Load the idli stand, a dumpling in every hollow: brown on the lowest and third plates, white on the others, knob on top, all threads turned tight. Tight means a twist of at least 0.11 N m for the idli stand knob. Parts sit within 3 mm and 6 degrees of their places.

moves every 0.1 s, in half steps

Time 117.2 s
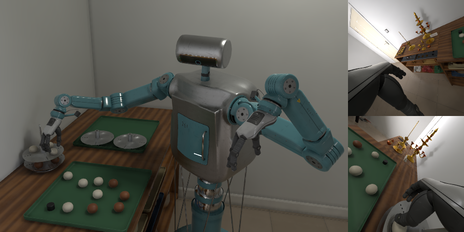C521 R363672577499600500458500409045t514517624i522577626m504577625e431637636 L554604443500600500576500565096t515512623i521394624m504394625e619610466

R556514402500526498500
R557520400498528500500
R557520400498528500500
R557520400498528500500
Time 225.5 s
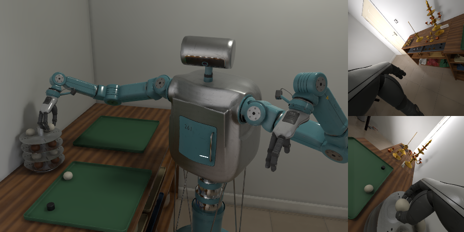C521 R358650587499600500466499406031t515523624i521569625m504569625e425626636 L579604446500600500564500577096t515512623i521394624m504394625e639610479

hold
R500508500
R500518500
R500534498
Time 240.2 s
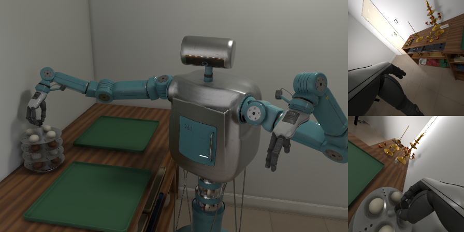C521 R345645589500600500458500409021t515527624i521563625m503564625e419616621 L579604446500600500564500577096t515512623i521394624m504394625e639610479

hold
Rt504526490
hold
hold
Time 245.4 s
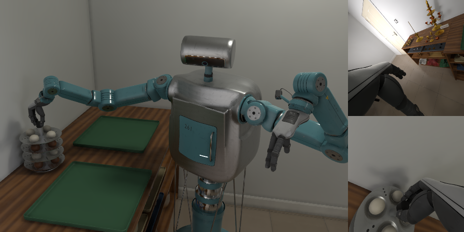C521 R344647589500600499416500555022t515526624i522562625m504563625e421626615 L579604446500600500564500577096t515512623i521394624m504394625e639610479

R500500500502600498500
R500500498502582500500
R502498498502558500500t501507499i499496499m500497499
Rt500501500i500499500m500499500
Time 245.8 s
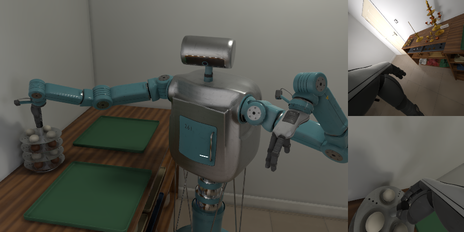C521 R344647590500600499462500592022t515526624i522563625m504564626e420614595 L579604446500600500564500577096t515512623i521394624m504394625e639610479

Rt500499500i500501500m500501500
Rt500498500i500501500m500501500
Rt501498500i500502500m500502500
Rt501497500i500502500m500502500
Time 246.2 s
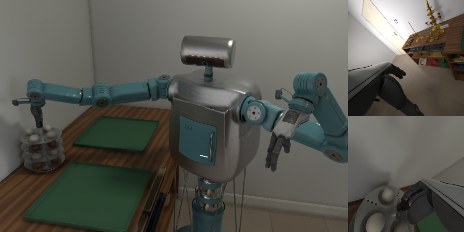C521 R344647589500600500464500593027t515524624i522566626m504566626e420613593 L579604446500600500564500577096t515512623i521394624m504394625e639610479

Ri500506499m500506499
Rt500499500i500506499m501506499
Ri500504499m501504499
R500502500500488500500t500501500m500501500
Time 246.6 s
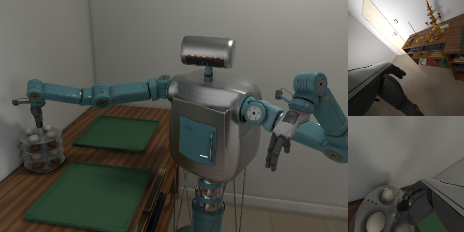C521 R344647589500600500464500593035t515522624i522571625m504572625e420613593 L579604446500600500564500577096t515512623i521394624m504394625e639610479

R500502500500464500500i499500500m500499500
R500500502500438500500
R502500500500414500500e504558603
R502500500500398500500
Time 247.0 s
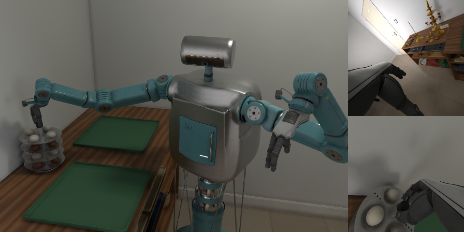C521 R344647589500600500437500578034t515523624i521571625m504571625e420624608 L579604446500600500564500577096t515512623i521394624m504394625e639610479

R502498498498390500500
R502498498498390500500
R502498500498390500500
R502498500498390500500
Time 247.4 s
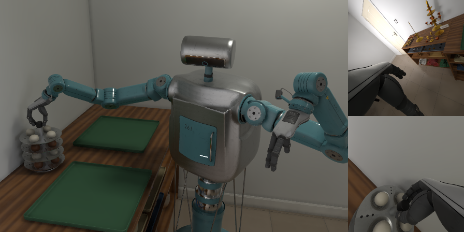C521 R345647589500600501400500501033t515523624i521571625m504571625e424627628 L579604446500600500564500577096t515512623i521394624m504394625e639610479

R500498500498392500500
R498500502498394500500
R498498502498394500500
R500500502498402500500
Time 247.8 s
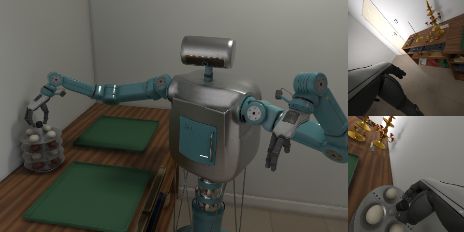C521 R345647589501600500428501431033t515523624i521571625m504571625e423623630 L579604446500600500564500577096t515512623i521394624m504394625e639610479

R500500500500418502500
R500500500500438502500t500503500i500498500m500497500
R502500500500466502500t500505500i500496500m500495500
R502500500502494500500
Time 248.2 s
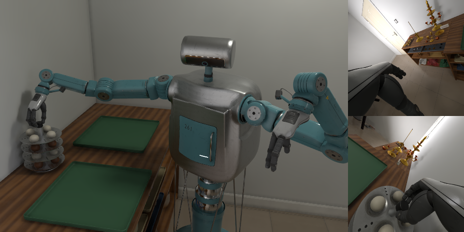C521 R345647589500600499464499407031t515524624i521571625m504570625e419613619 L579604446500600500564500577096t515512623i521394624m504394625e639610479

R498502500502526500500t500499500i500497500m500495500
R498500500500552500500i500497500m500495500
R500500500500578500500i500497500m500495500
R500500498500594500500i500496500m499500500
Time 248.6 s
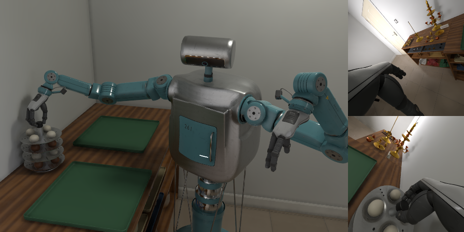C521 R345647589500600500437500423026t515524625i521566625m504564626e422622629 L579604446500600500564500577096t515512623i521394624m504394625e639610479

R500500498500604500500t500502499i500501500m500499499
R500500500498608500500t500508499i500498500m500497499
R498500502498610500500t501512497i500495498m501495498
R498500500498610500500t501513497i500493498m500494498
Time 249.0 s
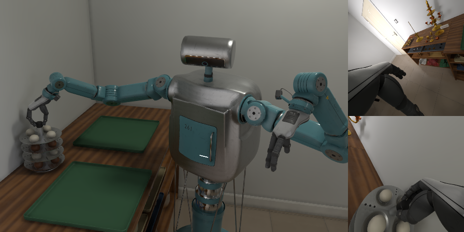C521 R345647589500600500401500487023t515527624i521565625m504565626e424626631 L579604446500600500564500577096t515512623i521394624m504394625e639610479

R498500500500610500500i500493498m500494498
R498500500500610500500m500493498
R498500500500610500500
R498500500500608500500
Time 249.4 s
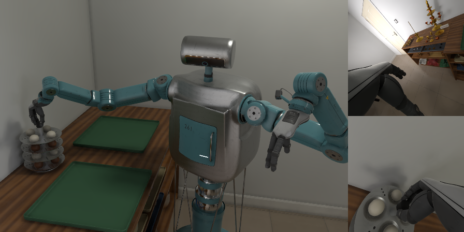C521 R344647589500600499421501562022t515527624i521564625m504564625e421625613 L579604446500600500564500577096t515512623i521394624m504394625e639610479

R498500500502592500500
R498500498502572498500t501510498i500495499m500495499
R500500498500544498500t501504499i500498499m500498499
R500500498500516500500t501500500i500501500m500500499
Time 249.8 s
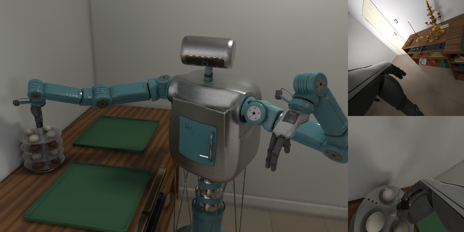C521 R344647589500600500464500593023t515527624i521565625m504565626e420613594 L579604446500600500564500577096t515512623i521394624m504394625e639610479

R500500498500482500500t500498500i500501500m500501500
R500500498500454500500t500498500i500501500m500501500
R500502498500428500500t500497500i500502500m500502500
R500500498498408500500t500497500i500503500m500502500e509554610
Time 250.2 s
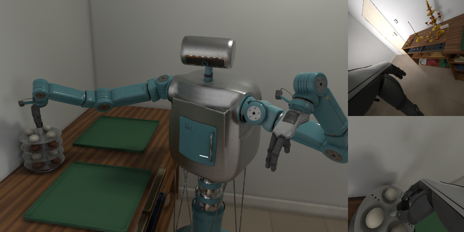C521 R344647589500600500439500580027t515525624i521567625m503567626e420622604 L579604446500600500564500577096t515512623i521394624m504394625e639610479

R502500498498394500500t500499500i500502500m500502499
R502498500498390500500i500502500m500504499
R502498500498390500500
R502498498498390500500t500499500i500502500m501502500
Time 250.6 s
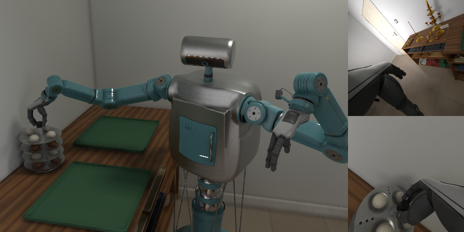C521 R345648589500600500403500524031t515523624i522569625m503570625e423627626 L579604446500600500564500577096t515512623i521394624m504394625e639610479

R500498498498390500500
R500496502498392500500
R500498502498394500500
R498498502498396500500
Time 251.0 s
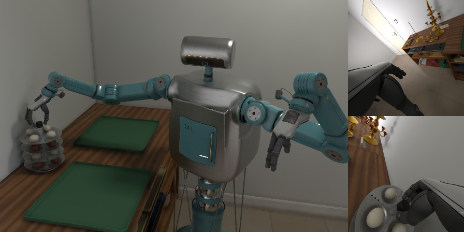C521 R345647589501600501414501449033t515523624i522571625m504571625e424624632 L579604446500600500564500577096t515512623i521394624m504394625e639610479

R498500502498406502500
R500500500498422502500
R502500498500446502500t500504500i500496500m500495500
R502498498502474500500
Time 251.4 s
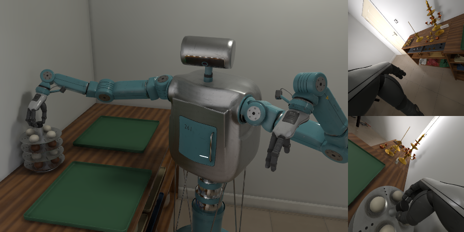C521 R345647589500600499463499407032t515523624i522570625m504570625e419615620 L579604446500600500564500577096t515512623i521394624m504394625e639610479

R500500502502506500500m500495500
R498502502502538500500t500499500i500496500m500495500
R498502502502564500500t500498500i500496500m500495500
R500500500500584500500m500495500
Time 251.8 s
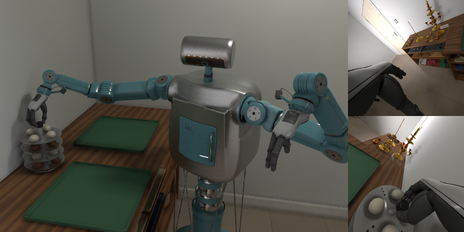C521 R345647589500600501444501417026t515524624i522565625m504564625e421620627 L579604446500600500564500577096t515512623i521394624m504394625e639610479

R500500498498598500500t501504499i499499499m500500499
R500500500498606500500t501510499i499497499m500498499
R498500500500610500500t501514497i499494498m500497498
R498500500500610500500m500495498
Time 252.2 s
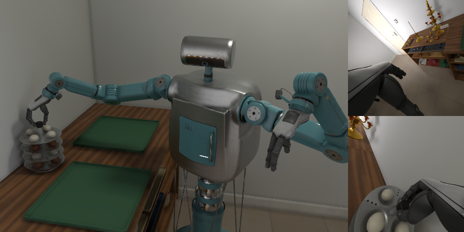C521 R345647589501600500403501476023t515527624i521565625m504565625e424625633 L579604446500600500564500577096t515512623i521394624m504394625e639610479

R498500500500610500500i500492498m500494498
R498500500500610500500
R498500500500610500500
R498500500500610500500
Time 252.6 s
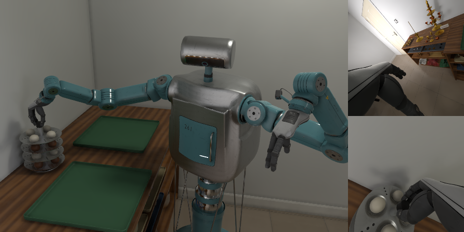C521 R344647589500600499415501552022t515527624i522564625m504564625e421626616 L579604446500600500564500577096t515512623i521394624m504394625e639610479

R500500500502602500500
R500500500502584500500
R500500498502562500500t501508499i499496499m500496499
R500500498500532500500t500502500i500499500m500499500
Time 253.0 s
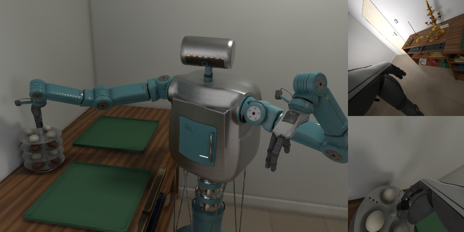C521 R344647589500600500457500590022t515527624i522564625m504565625e420615596 L579604446500600500564500577096t515512623i521394624m504394625e639610479

Rt500499500i500501500m500501500
Rt500498500i500501500
Rt500498500i500502500m500502500
Rt500497500i500502500m500502500
Rt500498500
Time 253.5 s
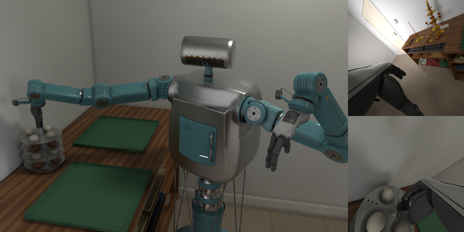C521 R344647589500600500464500593028t515524624i522567625m504568626e420613594 L579604446500600500564500577096t515512623i521394624m504394625e639610479

Rt501500500m500502499
R500500500500482500500t500501500
R500500500500456500500m500500499
R502500502500428500500m500499500
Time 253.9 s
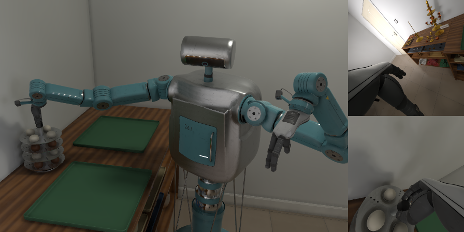C521 R344647589500600500451500587030t515524624i522568625m504569625e420619599 L579604446500600500564500577096t515512623i521394624m504394625e639610479

R502500500500406500500i500501500m500501500e507550610
R502500500500396500500t500499500i500502500m500502500
R502500500500392500500
R502500500498390500500i499502500
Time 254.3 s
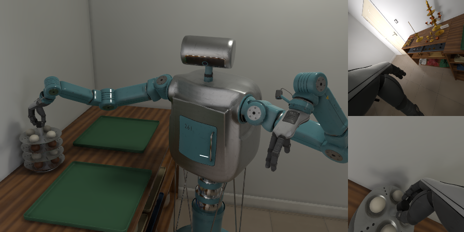C521 R345648589500600501406500534031t515523624i522569625m504570625e422627622 L579604446500600500564500577096t515512623i521394624m504394625e639610479

R500498500498390498500
R500496500498390500500
R500498500498392500500
R500498502498394500500
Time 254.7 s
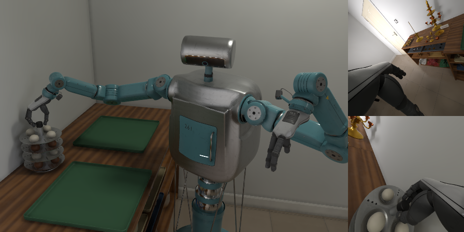C521 R345647589500600501406501466032t515523624i521571625m504571625e424625633 L579604446500600500564500577096t515512623i521394624m504394625e639610479

R497498503498396500500
R498500502498406500500
R498500500498422502500
R502500498500446502500t501505500i500495500m500496500
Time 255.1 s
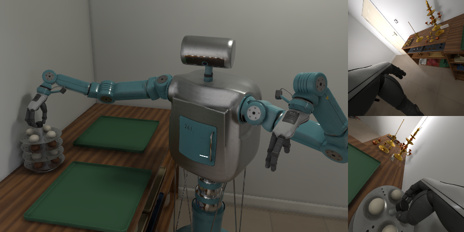C521 R345647589501600499456500410032t515523624i521571625m504571625e420617623 L579604446500600500564500577096t515512623i521394624m504394625e639610479

R502500500502474500500
R500502502502506500500t501500500m500496500
R498502500502538500500t500498500i500495500m500496500
R500502500500564500500i500495500m500496500
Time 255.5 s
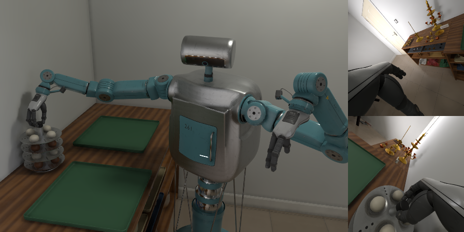C521 R345647589500600500455500411027t515524624i521566625m504566625e420617623 L579604446500600500564500577096t515512623i521394624m504394625e639610479

R500500500500584500500i500501500m500496500
R500500500500598500500i500502500m500495500
R498500500500606500500t500504500i500496499m501499500
R498500500500608500500t501509498i500492498m501498498
